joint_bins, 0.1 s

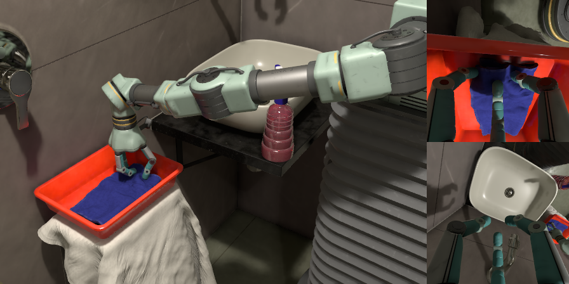R joints 123 19 -108 50 -111 133 70, 591 -199 1166, 0 0 -100, 0 100 0, 30, tips 0 -23 147, 20 12 147, -20 12 147. L joints 70 23 -72 24 100 -96 67, 630 371 711, -6 4 -100, -80 -61 2, 44, tips 0 34 147, 41 -24 147, 7 4 132. Torso joints 306. Camera -185 1056 1482, 52 -66 -54, -79 -61 -1

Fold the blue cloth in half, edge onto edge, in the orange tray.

128 128 128 128 128 128 128 55 128 128 128 128 128 128 128 128 128 126 133 128 139 128 127 131 78 128 128 128 128 128 128 128 128 128 128
